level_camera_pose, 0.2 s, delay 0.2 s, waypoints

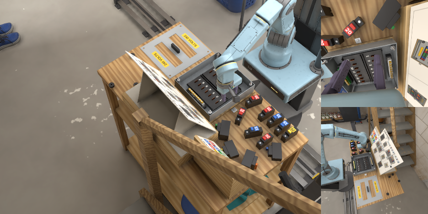R 182 1460 967, 4 99 -13, -80 -5 -59, 54. Base. Camera 1613, -5 84 54, 100 6 0
R545865492504599487420495441054 B500500500

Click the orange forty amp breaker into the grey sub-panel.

R570857474512597479419497441054
